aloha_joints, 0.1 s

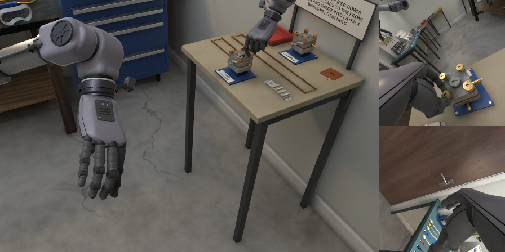R joints -17 26 135 159 94 -157, 339 -368 292, -13 -48 -87, 90 -42 10, 96, tips 15 -12 123, 26 105 124, 5 106 125, -16 106 122, -40 102 103. L joints 9 38 55 68 -96 -133, 299 514 102, 1 0 -100, 30 95 0, 2, tips 20 -37 123, 22 -63 124, 5 -45 63, -12 -42 56, -28 -40 51. Torso joints 734. Base. Camera 701 -661 797, -37 65 -66, 86 52 3
[0.164, 0.666, 0.956, 1.184, -1.678, -2.321, 0.02, 0.020, -0.037, 0.123, 0.022, -0.063, 0.124, 0.005, -0.045, 0.063, -0.012, -0.042, 0.056, -0.028, -0.040, 0.051, -0.297, 0.457, 2.357, 2.774, 1.642, -2.734, 1.00, 0.015, -0.012, 0.123, 0.026, 0.105, 0.124, 0.005, 0.106, 0.125, -0.016, 0.106, 0.122, -0.040, 0.102, 0.103, 0.734, 0.000, 0.000, 0.000]

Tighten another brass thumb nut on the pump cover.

[0.167, 0.652, 0.962, 1.143, -1.711, -2.358, 0.00, 0.026, -0.081, 0.092, 0.018, -0.015, 0.089, 0.005, -0.045, 0.063, -0.012, -0.043, 0.056, -0.027, -0.040, 0.051, -0.298, 0.462, 2.357, 2.778, 1.643, -2.730, 1.00, 0.015, -0.012, 0.123, 0.026, 0.105, 0.124, 0.005, 0.106, 0.125, -0.016, 0.106, 0.122, -0.040, 0.102, 0.103, 0.734, 0.000, 0.000, 0.000]
